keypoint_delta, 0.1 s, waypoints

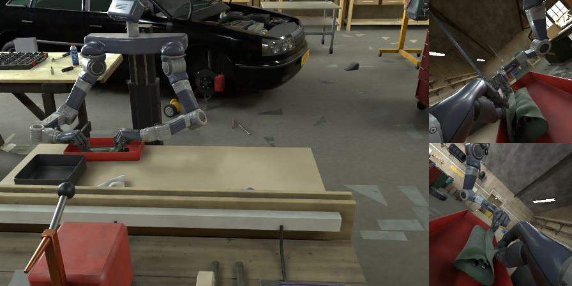R -610 862 1791, 67 73 -8, 73 -68 -4, 0, tips 13 39 124, 20 48 125, 7 49 126, -10 42 56, -22 42 51. L -466 851 1792, -68 73 -1, 73 68 -4, 0, tips 15 -39 125, 25 -46 124, 7 -48 126, -10 -43 56, -22 -42 51. Base. Camera 1744, 0 43 90, 100 1 0

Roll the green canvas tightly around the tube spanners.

R501489513497500482497501482t505527488i499487495m498485491r500500500l501500500 L500498513502502482502502482t504471487i495510495m497513492r500500500l500500500 B499500500
